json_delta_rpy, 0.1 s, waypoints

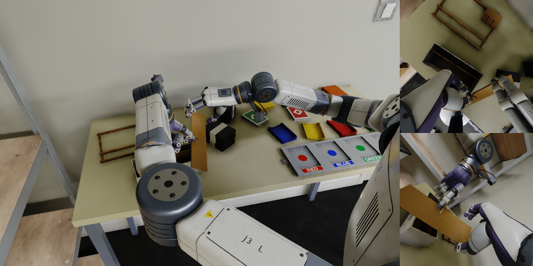R 596 -251 165, 60 9 -80, 62 58 53, 69, tips 15 5 124, 24 89 125, 7 88 125, -10 41 65, -22 39 59. L 581 -162 139, -58 -54 -61, -62 -19 76, 0, tips 15 -39 125, 16 -52 126, 6 -44 67, -10 -41 60, -21 -41 54. Base. Camera 241 363 671, 39 -67 -63, -88 -48 -3

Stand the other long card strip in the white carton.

{"right": {"position": {"x": -3.3, "y": -0.6, "z": 4.1}, "thumb": {"thumb_x": 0.1, "thumb_y": -0.1, "thumb_z": 0.0}, "index": {"index_x": 0.0, "index_y": 0.1, "index_z": 0.0}, "middle": {"middle_x": 0.0, "middle_y": 0.2, "middle_z": 0.0}, "ring": {"ring_x": 0.0, "ring_y": -0.1, "ring_z": 1.7}, "little": {"little_x": 0.5, "little_y": 0.0, "little_z": -0.4}}, "left": {"position": {"x": 9.9, "y": 8.9, "z": 1.8}, "rotation": {"roll": 3.0, "pitch": -8.1, "yaw": -6.9}, "thumb": {"thumb_x": 0.9, "thumb_y": -7.1, "thumb_z": -2.0}, "index": {"index_x": 1.0, "index_y": 7.0, "index_z": -2.1}, "middle": {"middle_x": 0.0, "middle_y": 0.0, "middle_z": -0.3}, "ring": {"ring_x": -0.1, "ring_y": -0.3, "ring_z": -0.3}, "little": {"little_x": 0.5, "little_y": 0.0, "little_z": -0.2}}, "base": {"forward": 0.1, "left": 0.1, "turn_left": 0.0}}
